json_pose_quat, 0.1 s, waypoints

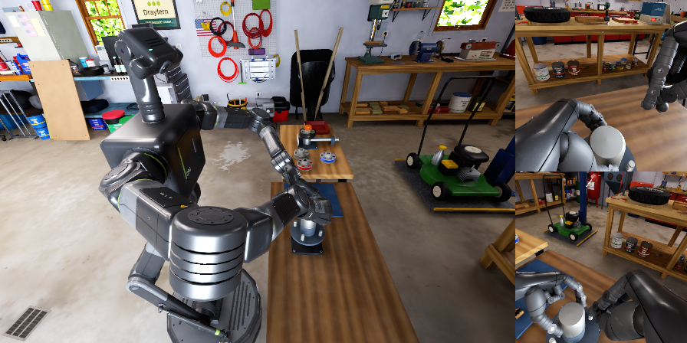R 465 -62 221, -9 49 -87, 98 18 0, 0, tips 16 52 119, 26 49 125, 5 41 120, -10 43 56, -22 42 51. L 468 3 146, -3 -62 -78, -100 3 1, 50, tips 14 -13 124, 24 -78 125, 6 -78 125, -10 -43 56, -22 -42 51. Base. Camera 349 -615 776, -8 81 -57, 100 7 -4
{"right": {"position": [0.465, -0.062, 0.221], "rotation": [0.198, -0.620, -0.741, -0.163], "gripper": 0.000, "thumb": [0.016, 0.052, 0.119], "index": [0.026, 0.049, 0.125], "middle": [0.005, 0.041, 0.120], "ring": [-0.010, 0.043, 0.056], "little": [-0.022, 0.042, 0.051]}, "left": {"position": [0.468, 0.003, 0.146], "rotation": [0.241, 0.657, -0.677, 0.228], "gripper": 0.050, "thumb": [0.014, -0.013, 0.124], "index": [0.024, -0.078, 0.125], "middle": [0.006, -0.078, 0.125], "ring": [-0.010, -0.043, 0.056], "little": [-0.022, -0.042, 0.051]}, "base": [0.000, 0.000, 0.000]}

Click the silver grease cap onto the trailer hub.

{"right": {"position": [0.463, -0.073, 0.222], "rotation": [0.204, -0.620, -0.739, -0.168], "gripper": 0.025, "thumb": [0.011, 0.021, 0.123], "index": [0.029, 0.072, 0.129], "middle": [0.003, 0.070, 0.127], "ring": [-0.010, 0.041, 0.061], "little": [-0.021, 0.039, 0.055]}, "left": {"position": [0.469, 0.004, 0.148], "rotation": [0.239, 0.658, -0.676, 0.230], "gripper": 0.048, "thumb": [0.015, -0.012, 0.124], "ring": [-0.010, -0.042, 0.056], "little": [-0.021, -0.041, 0.052]}}
